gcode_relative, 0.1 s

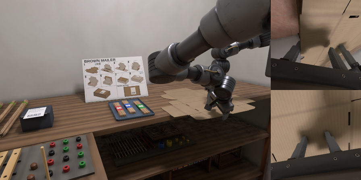R 555 -151 16, 15 -1 -99, -5 -100 0, 50. L 444 -74 8, 43 -46 -78, 85 -9 52, 73. Base. Camera -121 651 362, 88 -40 -26, -43 -90 -4

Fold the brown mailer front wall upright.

T1 G91 G1 X0.0 Y0.0 Z0.0 A0.0 B0.0 C0.0 S49.9
T2 G91 G1 X0.2 Y-0.1 Z6.5 A0.1 B0.3 C-0.2 S32.7
